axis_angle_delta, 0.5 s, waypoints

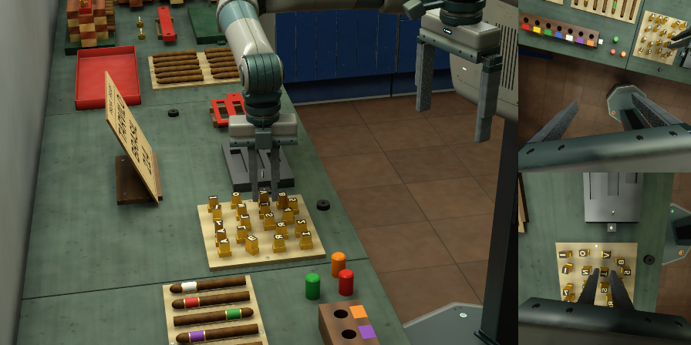R 606 -102 62, 0 0 -100, -87 49 0, 26. L 459 249 325, 0 0 -100, 0 -100 0, 128. Base. Camera 1361 1184 921, -44 -76 -48, -86 51 -3

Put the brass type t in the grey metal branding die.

right position: 0.1 0.0 -2.3
left position: 0.0 0.0 0.0
base: 0.0 0.0 0.0
